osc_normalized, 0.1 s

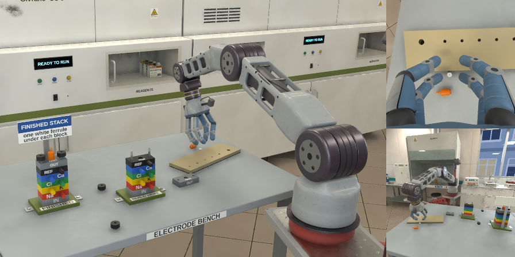R 402 -672 57, -21 31 -93, 82 57 0, 31, tips 19 -24 146, 18 23 147, -18 23 146, -18 -23 147. Base. Camera 900 1036 699, -24 -91 -32, -97 25 3

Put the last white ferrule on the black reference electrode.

[-0.003, -0.003, -0.008, 0.000, 0.000, 0.000, 0.50, 0.000, 0.000, 0.000, 0.000, 0.000, 0.000, 0.000, 0.000, 0.000, 0.000, 0.000, 0.000, 0.000, 0.000, 0.000]
